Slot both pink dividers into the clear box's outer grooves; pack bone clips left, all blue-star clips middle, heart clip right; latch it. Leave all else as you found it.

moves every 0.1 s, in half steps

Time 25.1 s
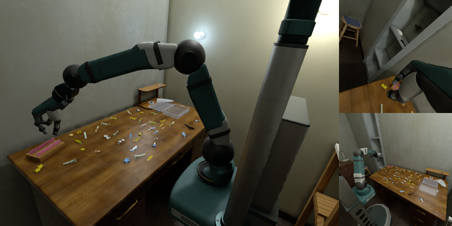C523 R400586395499600503400499501009t515530624i515564625m506544575e515512392

R433546573494520505500
R433546573495520504500
R433548573494520502500
R430548572493520504500
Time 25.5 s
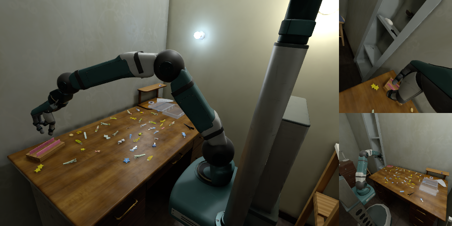C523 R386595409497600499401498516009t515530624i515564625m506544575e501521397

R432546571494518505500
R433546570494518505500
R433546573494518505500
R432548571494516505500
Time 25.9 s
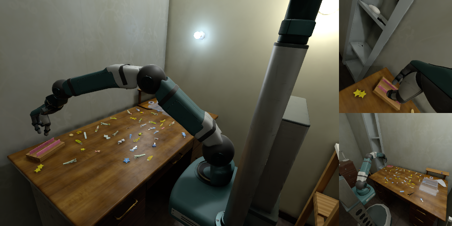C523 R372605423495600495404496529009t515530624i515564625m506544575e488535403

R433550570494516505500
R437554564494516505500
R446560557495512504500
R460564542498508504500
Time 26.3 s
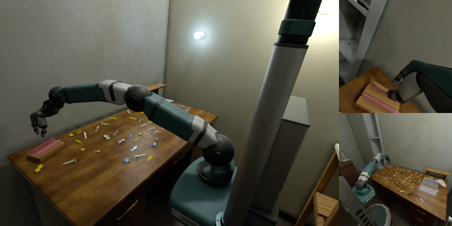C523 R359616435492599491408496539009t515530624i515564625m506544575e477556410

R478552524498506504500
R491536511
R500520503
R500514500
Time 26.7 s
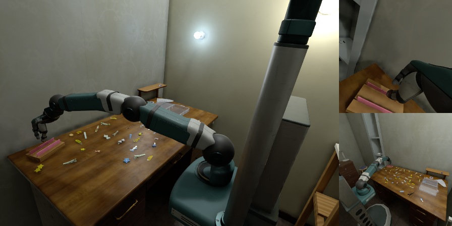C523 R356624438490599491409495541009t515530624i515564625m506544575e474564411

R500508500
hold
R500502500
hold
hold
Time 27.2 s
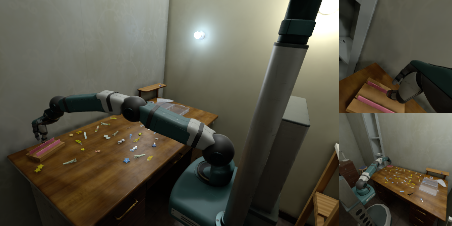C523 R356626438490599491409495541009t515530624i515564625m506544575e474564411

R501508502
R501516502502498499500
R503526503
R503530503
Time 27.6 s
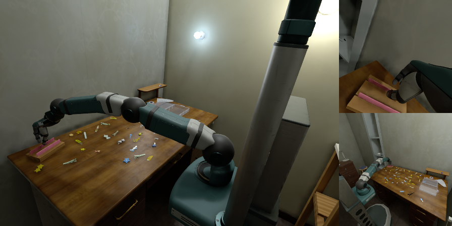C523 R356629439491599491409495540009t515530624i515564625m506544575e474566411

R503526503
R501516502
R500508500
R500504500
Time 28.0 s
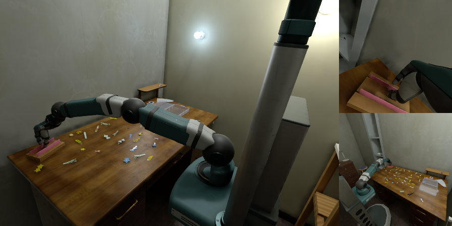C523 R357633439491599491409495541009t515530624i515564625m506544575e473567412

R500502500
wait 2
Rt500505500i500496500
hold
Rt500505500i500495500
